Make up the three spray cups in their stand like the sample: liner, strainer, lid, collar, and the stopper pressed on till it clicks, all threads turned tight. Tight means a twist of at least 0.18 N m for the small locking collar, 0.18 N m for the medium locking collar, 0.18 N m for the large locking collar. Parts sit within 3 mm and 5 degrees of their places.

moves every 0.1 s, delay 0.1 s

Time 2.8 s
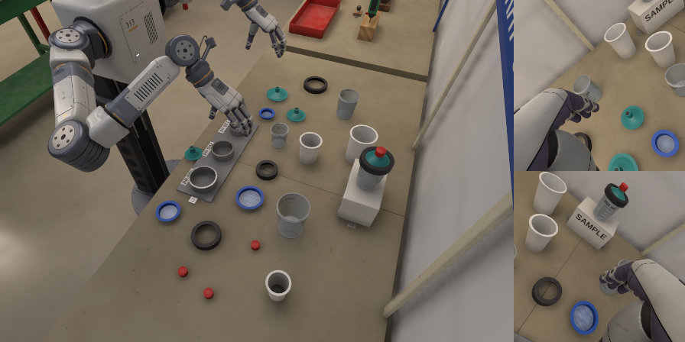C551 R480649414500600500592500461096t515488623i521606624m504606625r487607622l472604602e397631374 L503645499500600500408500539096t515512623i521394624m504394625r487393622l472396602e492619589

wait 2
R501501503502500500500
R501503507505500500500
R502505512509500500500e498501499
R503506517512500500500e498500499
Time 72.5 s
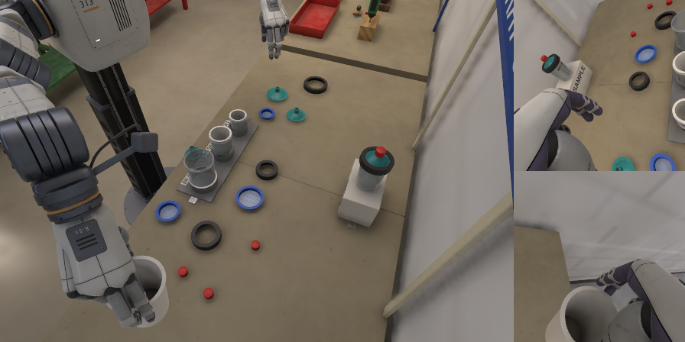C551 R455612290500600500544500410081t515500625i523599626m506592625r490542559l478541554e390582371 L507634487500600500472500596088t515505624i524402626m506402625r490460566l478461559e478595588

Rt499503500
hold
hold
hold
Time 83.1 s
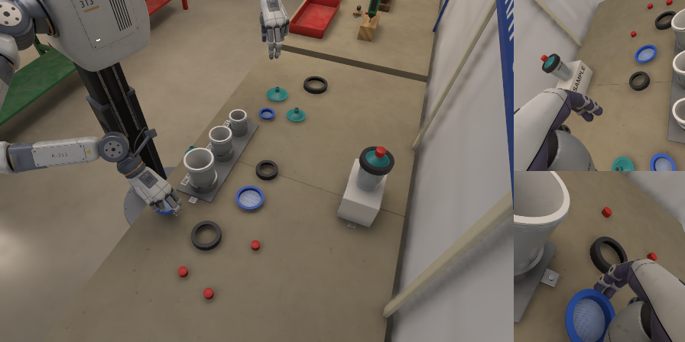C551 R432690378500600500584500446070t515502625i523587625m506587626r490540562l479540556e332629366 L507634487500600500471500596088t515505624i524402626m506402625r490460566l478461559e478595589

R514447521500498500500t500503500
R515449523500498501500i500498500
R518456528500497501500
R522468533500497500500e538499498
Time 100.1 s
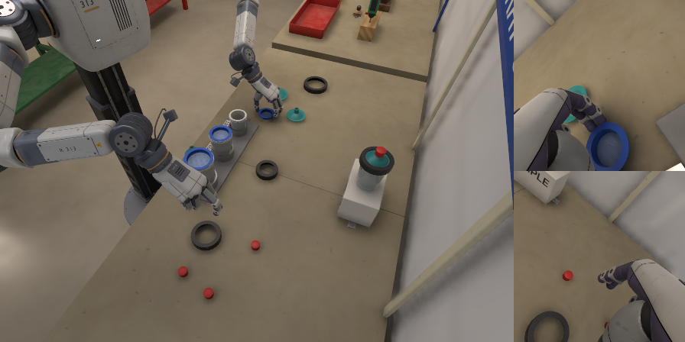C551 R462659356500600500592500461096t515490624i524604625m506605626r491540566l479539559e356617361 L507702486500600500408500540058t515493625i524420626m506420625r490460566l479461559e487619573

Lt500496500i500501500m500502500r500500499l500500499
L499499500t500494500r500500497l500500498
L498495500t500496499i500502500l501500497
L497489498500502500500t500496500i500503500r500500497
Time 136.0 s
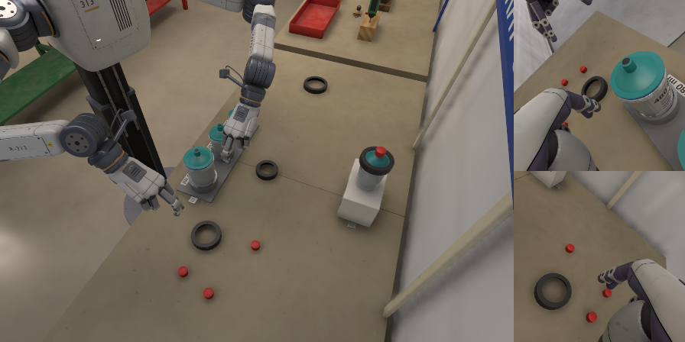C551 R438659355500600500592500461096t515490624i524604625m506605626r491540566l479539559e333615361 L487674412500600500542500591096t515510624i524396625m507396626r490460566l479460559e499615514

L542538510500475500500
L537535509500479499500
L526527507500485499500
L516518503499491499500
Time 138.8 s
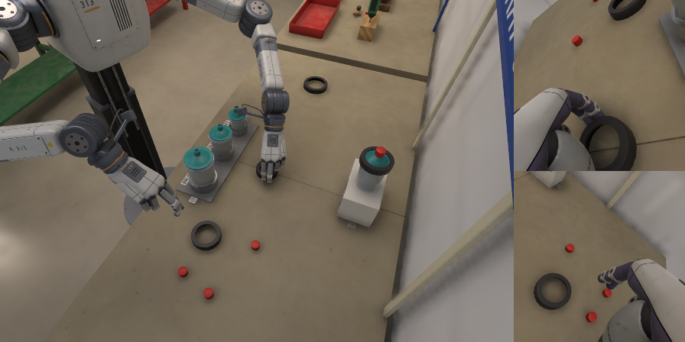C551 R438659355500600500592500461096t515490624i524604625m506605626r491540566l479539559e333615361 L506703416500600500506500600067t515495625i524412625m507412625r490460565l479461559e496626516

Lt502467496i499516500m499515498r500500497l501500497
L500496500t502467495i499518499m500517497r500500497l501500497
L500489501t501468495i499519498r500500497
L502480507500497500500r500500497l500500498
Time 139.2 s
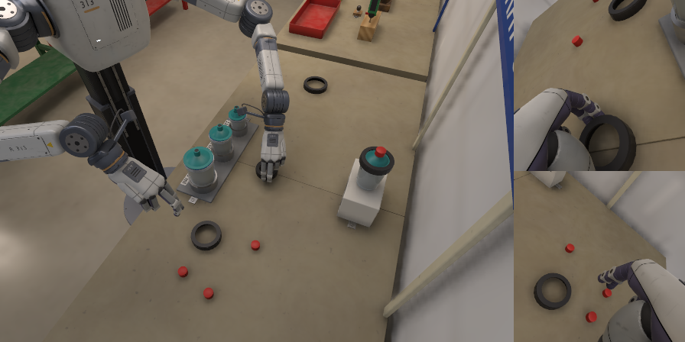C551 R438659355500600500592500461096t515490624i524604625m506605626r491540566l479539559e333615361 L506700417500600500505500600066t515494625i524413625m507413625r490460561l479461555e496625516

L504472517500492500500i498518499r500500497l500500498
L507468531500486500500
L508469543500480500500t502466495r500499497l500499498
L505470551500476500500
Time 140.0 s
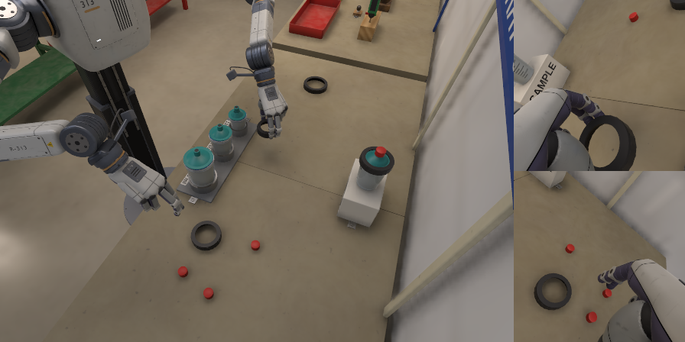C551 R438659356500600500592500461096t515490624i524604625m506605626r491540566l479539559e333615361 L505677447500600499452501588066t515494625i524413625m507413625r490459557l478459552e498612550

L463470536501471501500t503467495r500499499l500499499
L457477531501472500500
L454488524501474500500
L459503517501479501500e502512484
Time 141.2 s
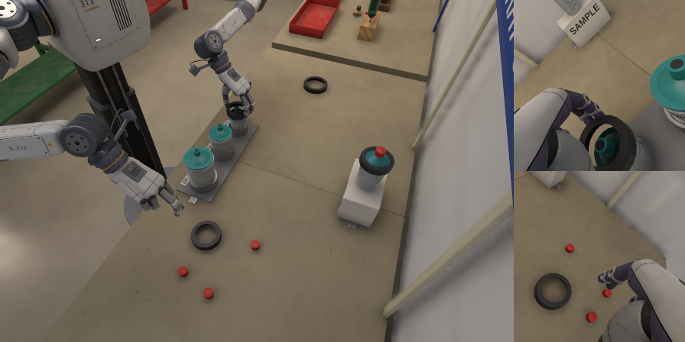C551 R438659356500600500592500461096t515490624i524604625m506605626r491540566l479539559e333615361 L480678463500600500415500552066t516494625i524413625m506413625r490458556l478458551e496620551

L494503498508500489500
L494505497509500488500
L496505498507500491500
L498506499504500495500
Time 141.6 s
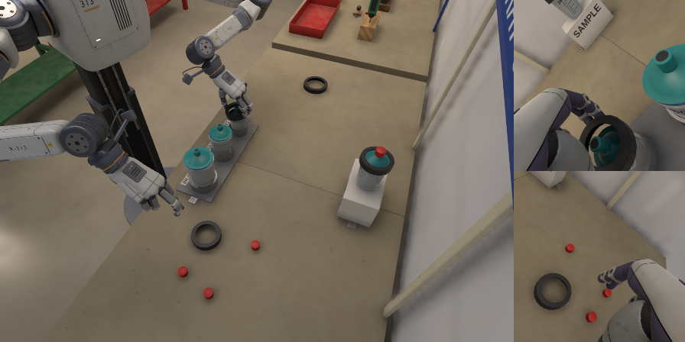C551 R438659355500600500592500461096t515490624i524604625m506605626r491540566l479539559e333615361 L479680462513599510415506553066t516494625i524413625m506413625r490458556l478458551e497624541

L500506501
L502504502500500500500
L503502503499500502500e501496507
L504502503496500505500e501492514
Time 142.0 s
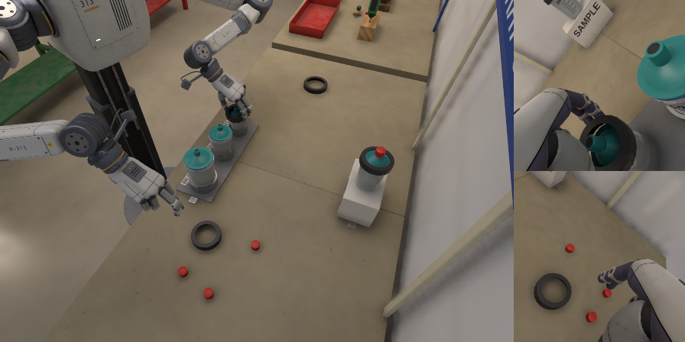C551 R438659356500600500592500461096t515490624i524604625m506605626r491540566l479539559e333615361 L480681463514598511415506553066t516494625i524413625m506413625r490458556l478458551e497625541

L504502502494500508500
L503503502493500509500
L502502502494500508500
L501503502495500507500
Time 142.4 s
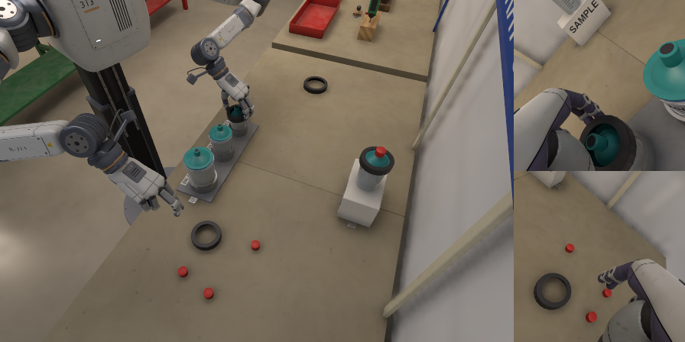C551 R438659356500600500592500461096t515490624i524604625m506605626r491540566l479539559e333615361 L480682463504600503415502552066t516494625i524413625m506413625r490458556l478458551e496622548

L500503500496500505500
L500503500
L500502499
hold
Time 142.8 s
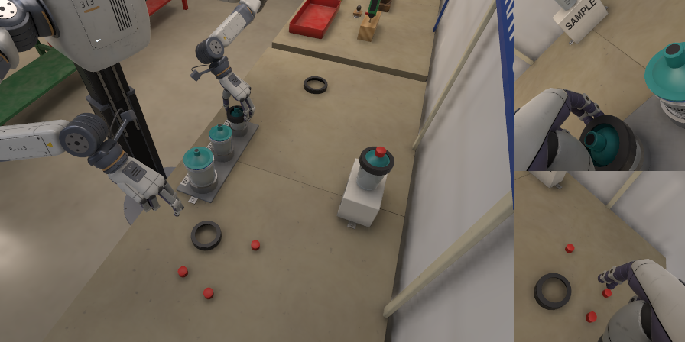C551 R438659356500600500592500461096t515490624i524604625m506605626r491540566l479539559e333615361 L480683463499600499415500552066t516494625i524413625m506413625r490458556l478458551e495621552

L500501500
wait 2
L500503500t502458491i498522497m500520496r500499500
L500505500500502500500t502456490i498523497m500521496
L500507500500514500500
L500508500500528500500i498523497
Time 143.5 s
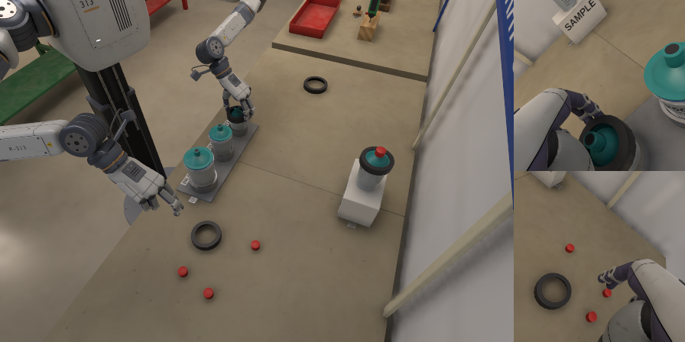C551 R438659356500600500592500461096t515490624i524604625m506605626r491540566l479539559e333615361 L480683463499600499421500562065t514494624i524413625m506413625r490457556l478458551e495621553

L501508501501542501500
L501508501501549501500e497473526
L501508501501548501500e499475517
L500508501500545500500t506456490i498523498e502476507
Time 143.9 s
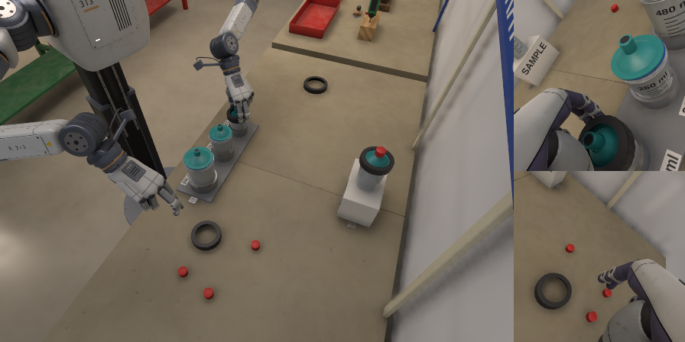C551 R438658356500600500592500461096t515490624i524604625m506605626r491540566l479539559e333615361 L480684463499600500466499594065t513494624i524413625m507413625r490457556l478458551e494611562

L500508501500541500500e505478498
L501508502500537501500e507478491
L501508501501534501500e507485488
L501508501501532500500e507490484
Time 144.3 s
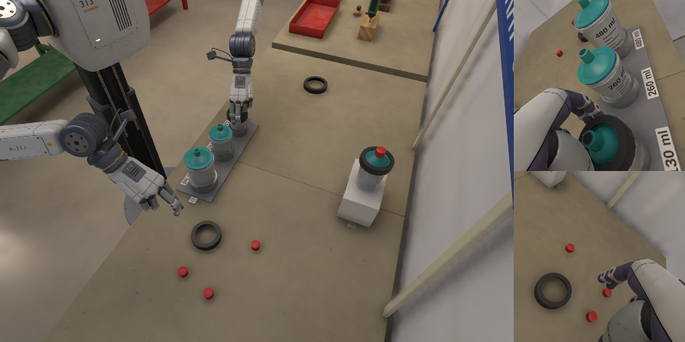C551 R438659356500600500592500461096t515490624i524604625m506605626r491540566l479539559e333615361 L481684463499600500522500598065t516494624i524413625m507413625r490457556l478458551e496602560

L501508501501533500500e506498485
L501508501501534500500e504511486
L500508501501536501500e502521487
L500508502501542501500e504521477
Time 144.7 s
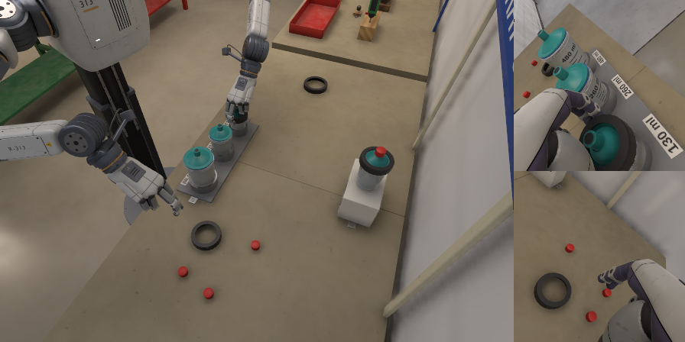C551 R438659356500600500592500461096t515490624i524604625m506605626r491540566l479539559e333615361 L481684463500600501558499581065t517493624i524413625m507413625r490457556l478458551e498604555

L500508501501549501500e507515465
L500508501501554500500e508511456
L500508501501555500500e507507451
L500508502501556500500
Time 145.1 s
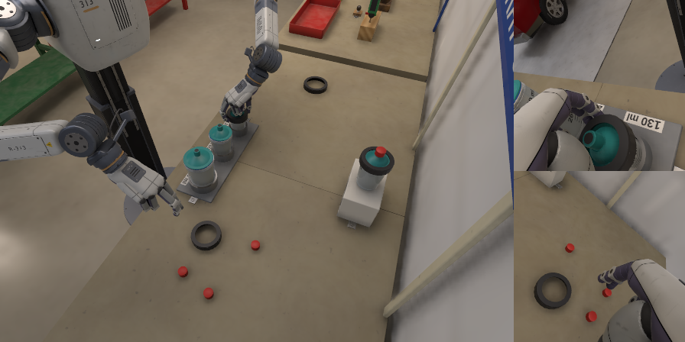C551 R438659356500600500592500461096t515490624i524604625m506605626r491540566l479539559e333615361 L480684462500600501597499526065t517493624i524413625m506413625r490457556l478458551e501608540

L501508502501553500500
L501508502501536500500
L501508502501517500500
hold
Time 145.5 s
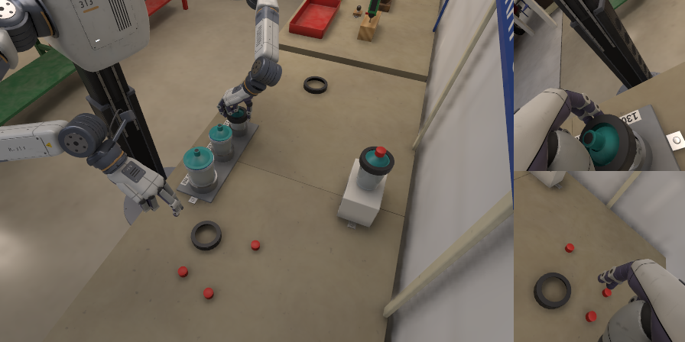C551 R438659355500600500592500461096t515490624i524604625m506605626r491540566l479539559e333615361 L480684462501600501597500476065t517493624i524413625m506413625r490457556l478458551e502609528

hold
hold
L501501502500500500500t501475498i499513500m500512499
L500496503t500498500i500501500m500501500
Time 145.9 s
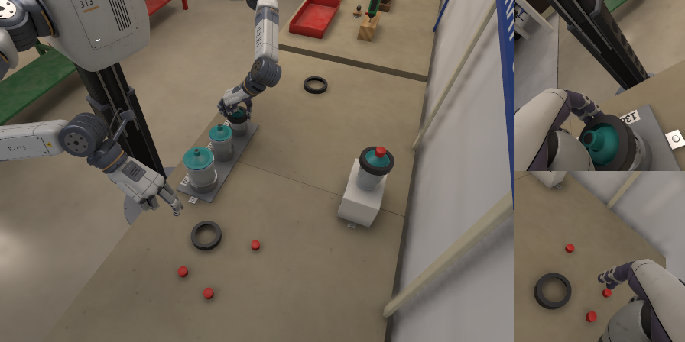C551 R438659355500600500592500461096t515490624i524604625m506605626r491540566l479539559e333615361 L480684463500600501597500476066t516494624i524412625m506413625r490457556l478458551e502609528

L500496503499499501500t500502500i500498500m500498500
L499497501499496500500t500503500i500496500m500496500
L499498500500487500500t500509499i500491500m500491500r500501502l500501501e500497510
L499499499500477500500t499516499i500487500m500484500l501502503
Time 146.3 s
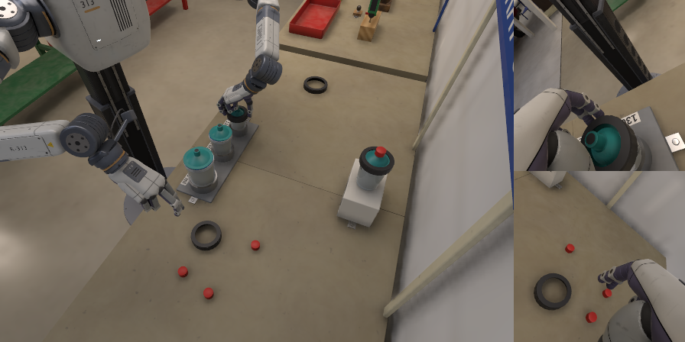C551 R438659355500600500592500461096t515490624i524604625m506605626r491540566l479539559e333615361 L480682463500600500599500487082t516501624i524404625m506405625r490458557l478459552e502609531

L500500500500463500500t499511500i500491500m500490500r500502506l501502506
L500501500500453500500t499504500m500496500r500501504l500500504e497495541
L501500500500447500500t500498501i500501500m500501500l500501503
L501500500499447500500r500500502l500500502
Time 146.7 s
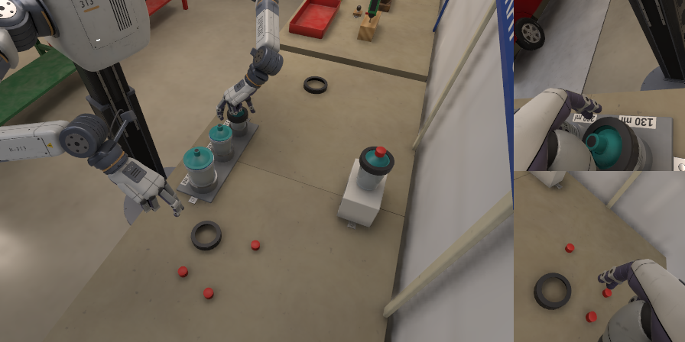C551 R439659356500600500592500461096t515490624i524604625m506605626r491540566l479539559e333615361 L480683463501600501591499541096t515509624i524398625m506398625r490459562l478460556e501607545

L500500500499450500500
L500500500499455500500r500500502l500500502e492491531
L500500499500458500500r500500502
L500500500500461500500r500500502
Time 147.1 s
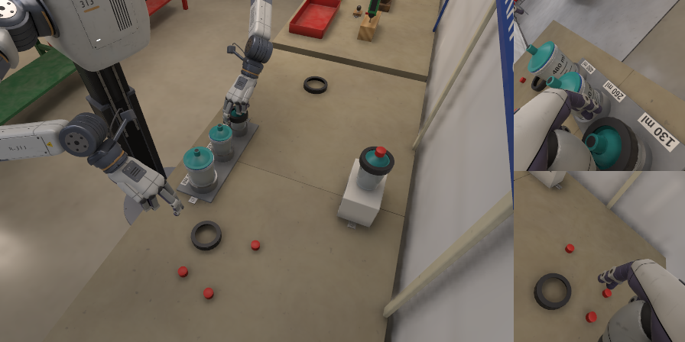C551 R438659356500600500592500461096t515490624i524604625m506605626r491540566l479539559e333615361 L480683463501600501549499587095t515508624i524399625m506398625r490459564l478461559e497604558

L499500500499464500500l501500501e493504516
L499500500499465500500r500501501e491516517
L500500500500463500500e489527515
L502500500500461500500e488532511
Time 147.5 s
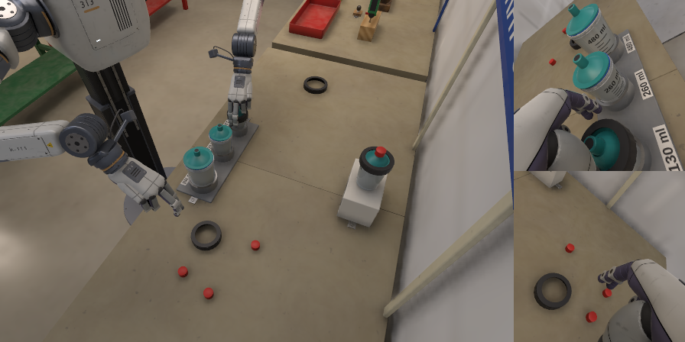C551 R438659355500600500592500461096t515490624i524604625m506605626r491540566l479539559e333615361 L480683463500600501502499600094t515508624i524399625m506398625r490460566l479461560e494609564

L502500499500457500500e489536504
L502500499500451500500
L502500499499447499500
L502500499500445499500
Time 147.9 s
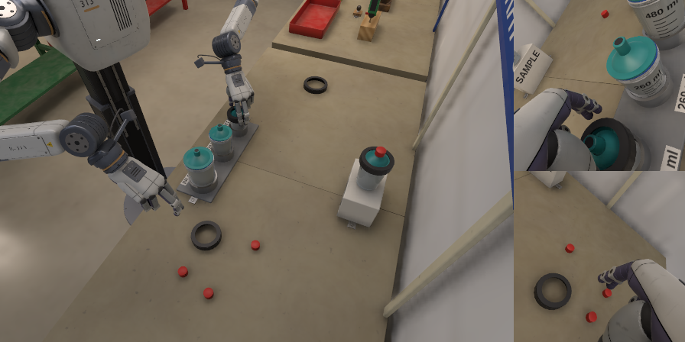C551 R438659356500600500592500461096t515490624i524604625m506605626r491540566l479539559e333615361 L481683463499600500442499581094t515508624i524399625m506398625r490460566l479461560e491622562

L500500499500456499500
L499500500500476499500
L500500500
L501500501501499500500
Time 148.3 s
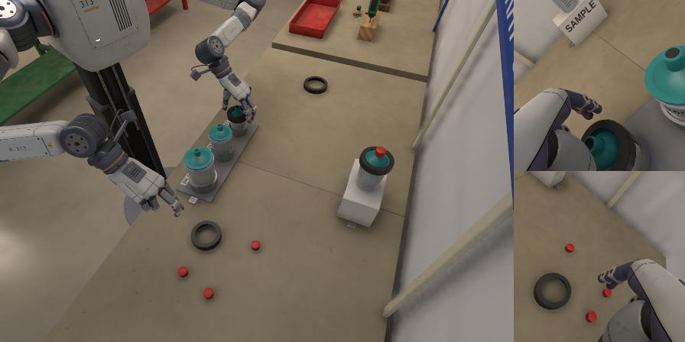C551 R438659355500600500592500461096t515490624i524604625m506605626r491540566l479539559e333615361 L481682463500600499415501552094t515508624i524399625m506398625r490460566l479461560e490631554

hold
hold
Lt500495500i500505500m500505500
hold
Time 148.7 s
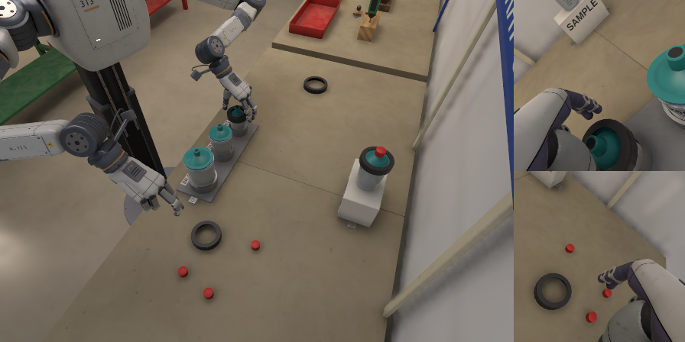C551 R438659355500600500592500461096t515490624i524604625m506605626r491540566l479539559e333615361 L481682463500600500415500552092t515507624i524400625m506400625r490460566l479461560e490631554

Lt500495500i500505500m500505500
Lt499496500i500505500m500505500
Lt499495500i500505500m500505500
Lt500495500i500505500m500505500
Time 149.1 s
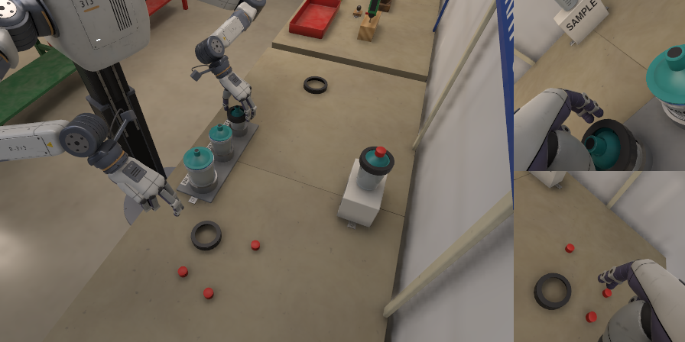C551 R438659356500600500592500461096t515490624i524604625m506605626r491540566l479539559e333615361 L481682463500600500415500552076t515499624i524408625m506407625r490460566l479461560e491631554

Lt500496500i500505500m500505500
Lt500496500i500505500m500505500
Lt500501500i500505500m500505500
Lt500501500i499500500m500505500
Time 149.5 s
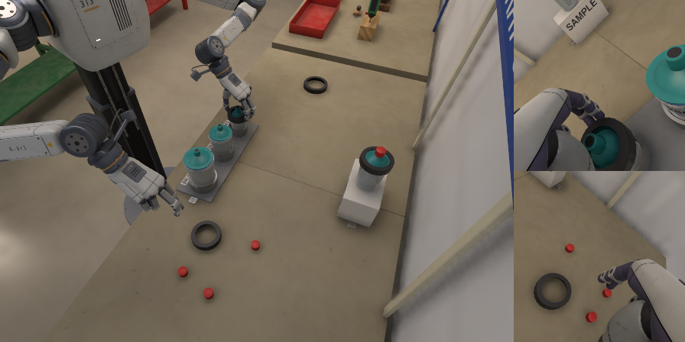C551 R438659355500600500592500461096t515490624i524604625m506605626r491540566l479539559e333615361 L481682463500600500415500552070t515498624i524413625m506412625r490460566l479461560e491631554

Lt501484500i499506500m500506499r500500499l500500499
Lt502465497i499515500m500512498r500500497l500500497
L499501500t503453491i499522498m499519496
L500504501r500500497l501500497
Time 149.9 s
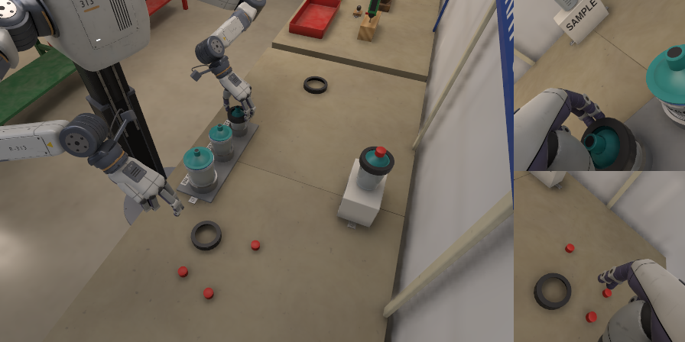C551 R438659355500600500592500461096t515490624i524604625m506605626r491540566l479539559e333615361 L481682463500600500415500552066t515495625i524414626m506413625r490460563l479460557e490631554

L501507501500502500500i498524497m500522495r500500497
L501508501500514500500r500500497l501499498
L501508501501528500500i498523497r500500497l500500498
L501508501501541500500e502471528
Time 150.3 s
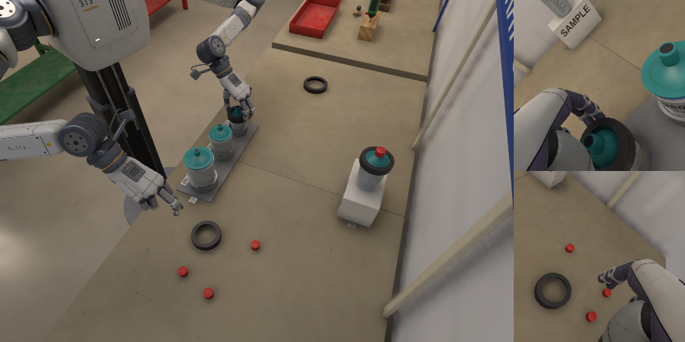C551 R438659356500600500592500461096t515490624i524604625m506605626r491540566l479539559e333615361 L481683463501600500425501567066t515495625i524414625m506414625r491460560l479460554e490628558

L501508501501549501500t503455490r500499497l500500498
L501508502501549501500
L501508502500545501500
L501508501500541501500t504455490m499521496r499499499l500499499e506478500
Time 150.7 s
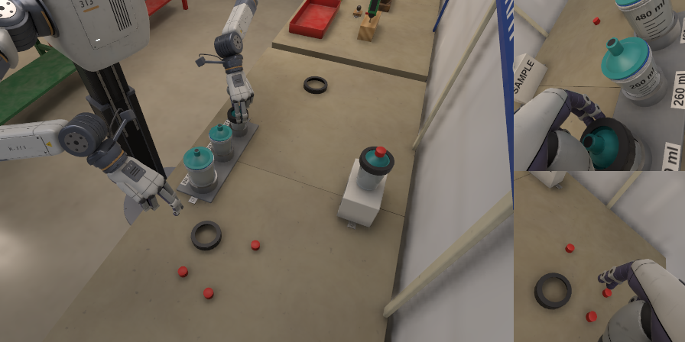C551 R438659356500600500592500461096t515490624i524604625m506605626r491540566l479539559e333615361 L480683463500600500480500598066t514495624i524415625m506414625r491459557l479460553e491616566

L501508501501539501500e508482493
L501508501501538500500
L501508501501539500500m500520496r500498499l500499499
L501508501501540501500
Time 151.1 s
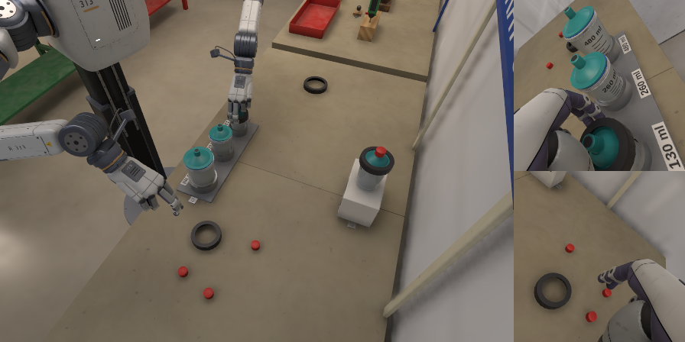C551 R438659356500600500592500461096t515490624i524604625m506605626r491540566l479539559e333615361 L480683463501600500532500595066t515495624i523415625m506414625r490458557l478459552e494610563

L501508501501542501500
L501508501501546501500
L500508501501551500500
L500508500501554500500
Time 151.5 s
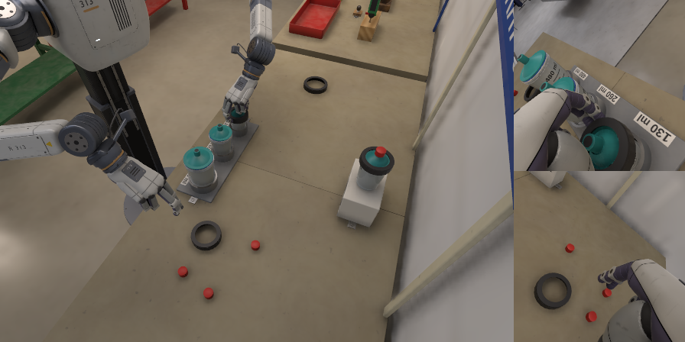C551 R438659356500600500592500461096t515490624i524604625m506605626r491540566l479539559e333615361 L480683463501600500581500559066t515495624i523415625m506414625r490457556l478458551e497613553

L500508500501555500500e508508452
L500508501501555500500e507504449
L500508501501553500500e504503452
L500507500501537500500
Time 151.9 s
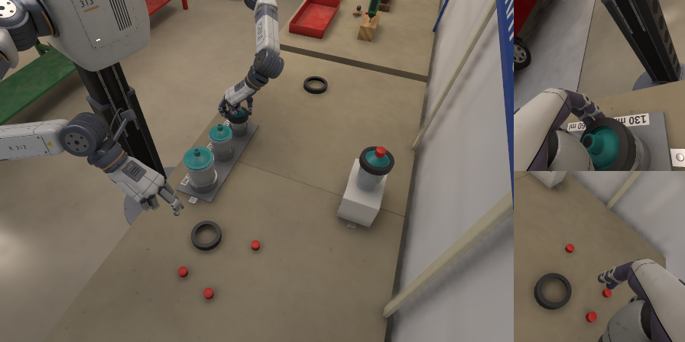C551 R438659356500600500592500461096t515490624i524604625m506605626r491540566l479539559e333615361 L480683464500600499600500490066t516495624i524415625m506414624r490457556l478458551e500615535

hold
L500507501
L500507501500501500500
hold
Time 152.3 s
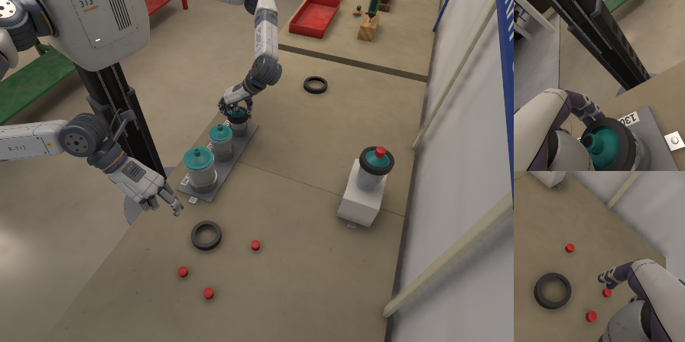C551 R438659356500600500592500461096t515490624i524604625m506605626r491540566l479539559e333615361 L480683463500600499597500476066t516495624i523415625m506414625r490457556l478458551e500615531

hold
L500503501t501474498i499512500m500512499
L500500501t500498500i500501500m500501500
L500499501501499500500t500502500i500498500m500498500
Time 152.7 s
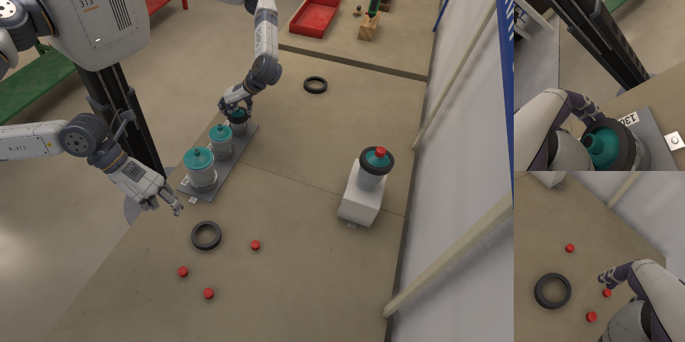C551 R438659355500600500592500461096t515490624i524604625m506605626r491540566l479539559e333615361 L480683464500600500597500475069t516497624i524414625m506413625r490457556l478458551e501615531

L500500500500496500500t500504500i500496500m500496500
L500500500500487500500t500508500i500491500m500491500r500501502l500501501
L500500500500476500500t500513499i500487500m500485500r500502504l501502503
L500500500500462500500t500508500i500489500m500489500r500501503l501502506e498497533
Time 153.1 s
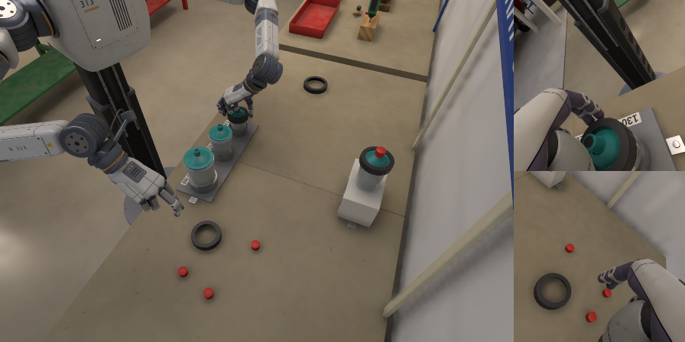C551 R438659355500600500592500461096t515490624i524604625m506605626r491540566l479539559e333615361 L480683463500600500600500492087t515506624i524404626m506404625r490458558l478459552e500615535

L500500500500452500500i500495500m500495500r500501506
L501500500500447500500t500498500
L501500500500446500500r500501505l500500502
L500500500499448500500r500500502l500500502e491489540
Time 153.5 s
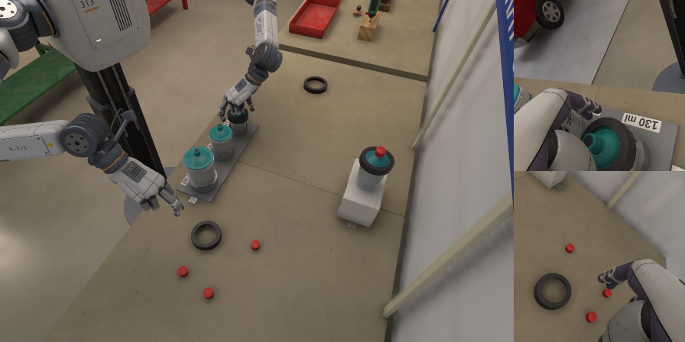C551 R439659356500600500592500461096t515490624i524604625m506605626r491540566l479539559e333615361 L481683463500600501577499564094t516508624i524399626m506399625r490460565l479460558e498613552

L500499499499450499500t499500500r500500502
L500499499499454499500
L499500499499457500500e489505524
L499501500500459501500e487517521
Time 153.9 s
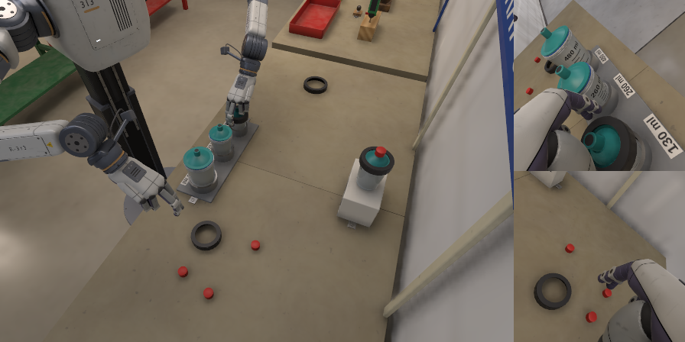C551 R438659355500600500592500461096t515490624i524604625m506605626r491540566l479539559e333615361 L480683463501600500532499595094t515508624i524399626m506399625r490460566l478460559e494611563

L500501500500459501500e485527517
L501500500500458500500e484533512
L501500500500454499500e483540505
L502500499500449499500
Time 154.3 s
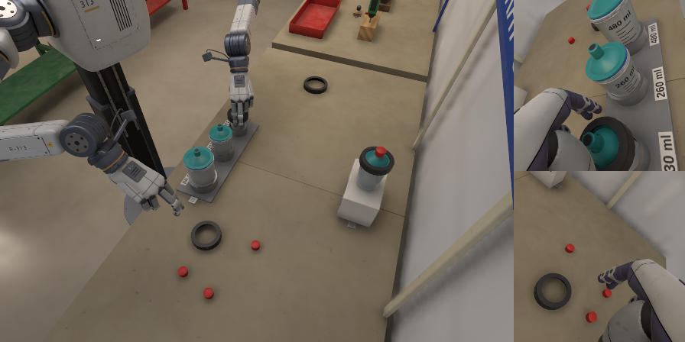C551 R438659356500600500592500461096t515490624i524604625m506605626r491540566l479539559e333615361 L480683463499600501467499594094t515508624i524399626m506399625r490460566l479460559e488623568

L502500499500446499500
L502500499500445499500
L501500500500455499500
L500500500500475499500
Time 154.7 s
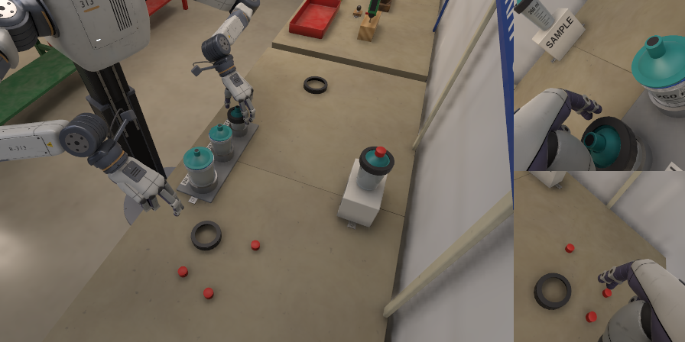C551 R438659355500600500592500461096t515490624i524604625m506605626r491540566l479539559e333615361 L481683463500600499416500555094t515508624i524399626m506399625r490460566l479460559e484639559

L500500500
hold
hold
Lt500493500i500504499m500506500
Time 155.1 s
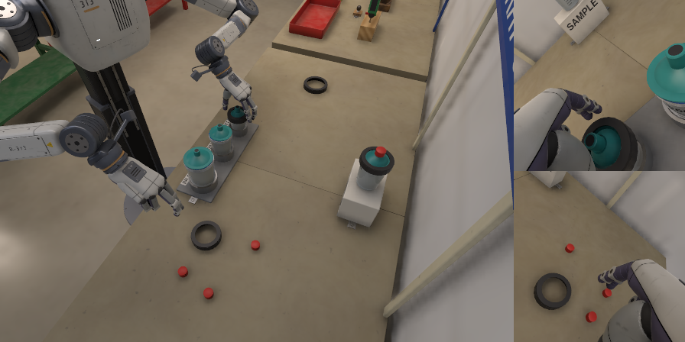C551 R438659356500600500592500461096t515490624i524604625m506605626r491540566l479539559e333615361 L481683463500600500415500552094t515508624i524399626m506399625r490460566l479460559e484641557

Li500504499
Lt500494500i500504500m500505500
Lt500494500i500506500m500505500
Lt500493500i500507500m500505500
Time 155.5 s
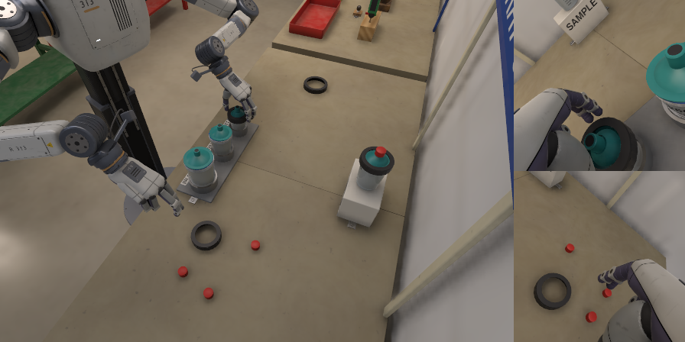C551 R438659355500600500592500461096t515490624i524604625m506605626r491540566l479539559e333615361 L481683463500600500415500552079t515500624i524405625m506405625r490460566l479460559e484641557

Lt500494500i500505500m500505500
Lt500498500i500506500m500505500
Li500506500m500505500
Li500501500m501505500
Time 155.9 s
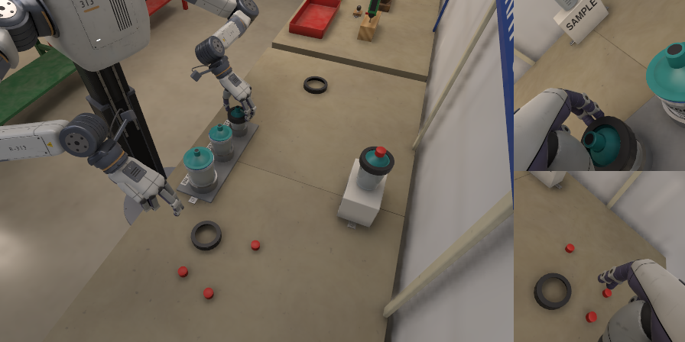C551 R438659355500600500592500461096t515490624i524604625m506605626r491540566l479539559e333615361 L481683463500600500415500552070t515497624i524412625m506412625r490460566l479460559e484641557

Lt500499500m501501500
Lt501481500i499508500m500506499r500500499
Lt502465496i499517499m499514498r500500497l500500498
L500501500t503453491i498524498m499521496l501500497
L500504500t503455491m500522496r500500497
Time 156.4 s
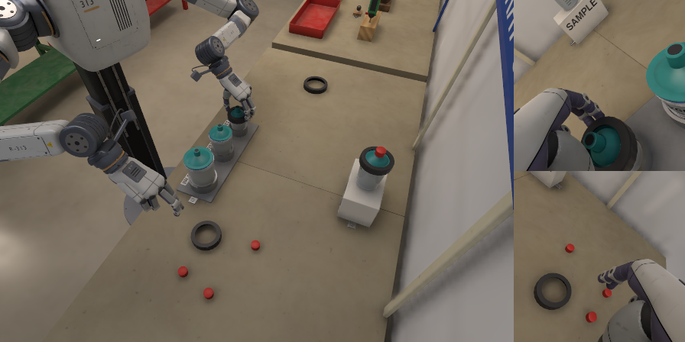C551 R438659356500600500592500461096t515490624i524604625m506605626r491540566l479539559e333615361 L481683463500600500415500552066t515494624i524413625m506413625r490460564l478460558e484641557

L501506500500502500500t503455490i498525497m500523495r500500497l501499498
L501507500501513500500t503454489i499524497m500522495r500500497l500500498
L501508500501528500500r500500497l500500498
L500508500501541501500
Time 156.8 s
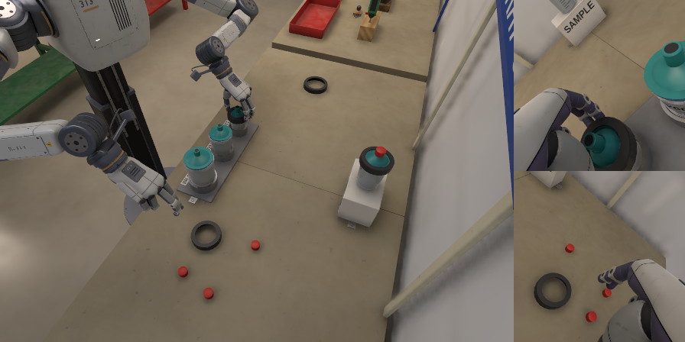C551 R438659356500600500592500461096t515490624i524604625m506605626r491540566l479539559e333615361 L481683463501600500421501562065t514495624i524414625m506414625r490460561l479460555e484637561

L500508500501549501500t505454489i498522497r500499497l500499498
L500508501501550501500
L499508501500548501500e510468509
L500508501500545501500m500521496r499499498l500499498
